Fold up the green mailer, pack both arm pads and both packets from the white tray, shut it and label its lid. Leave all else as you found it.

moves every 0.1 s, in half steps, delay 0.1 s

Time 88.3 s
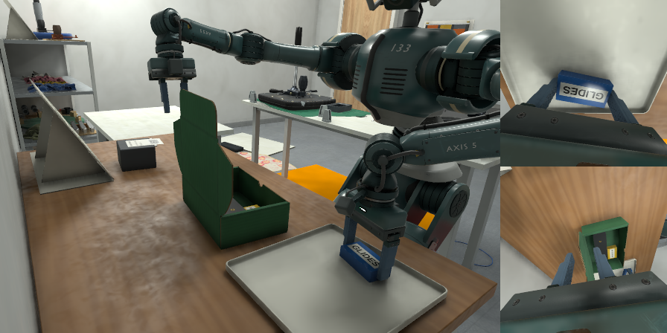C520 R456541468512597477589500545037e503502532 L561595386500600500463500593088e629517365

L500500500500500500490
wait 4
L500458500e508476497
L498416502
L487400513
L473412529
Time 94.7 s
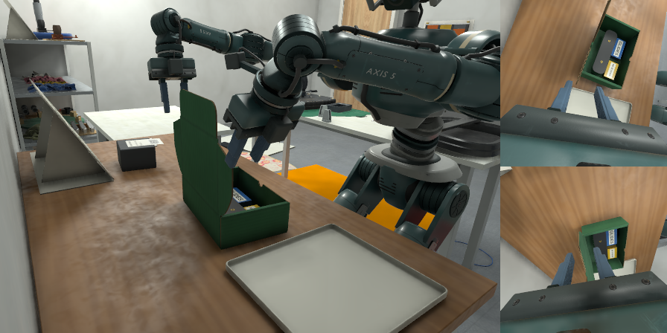C520 R456541468512597477589500545037e503502532 L501545385469584544581499558039e590511377

L488502483513518511500
L493502493507508505500
hold
hold
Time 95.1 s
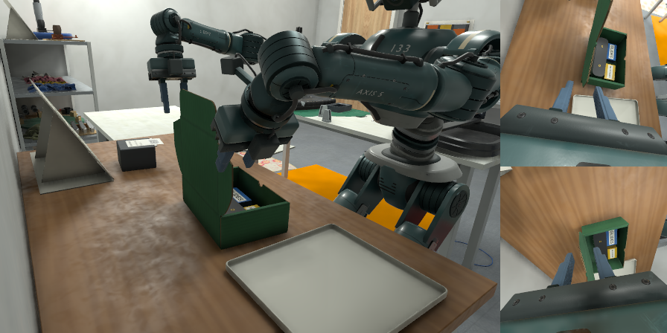C520 R456541468512597477589500545037e503502532 L498546381470576557589500546039e581512383

hold
R499516494500498500500 L499512508500500500497
R501532490500498500497 L496524520500500500496
R501538488 L494532525
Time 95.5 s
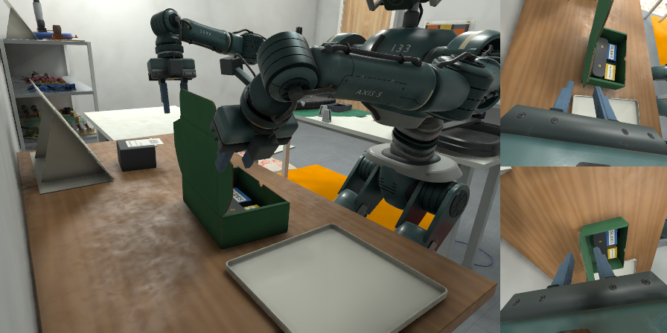C520 R456542467512597477589500545037e503502531 L498546382470577557589500546036e581512383

R499536488498498500497 L492528525e506510495
R501536488 L494528525
R501534488500500500484 L494526523500498500482
R503522494500504500500 L497518514500496500500
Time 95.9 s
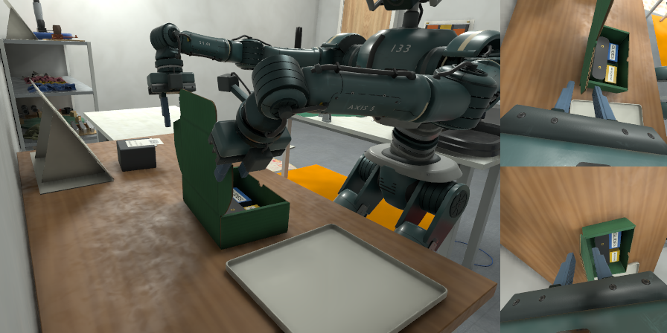C520 R456550465512596477588500547033e503506529 L496553388470577557589500546035e583516382

R504506500500508500476 L503504506500492500474
R506498503500516500500 L506498503500482500500
R510498503500526500500 L509500505500474500500
R515500505500536500500 L513500507500466500500
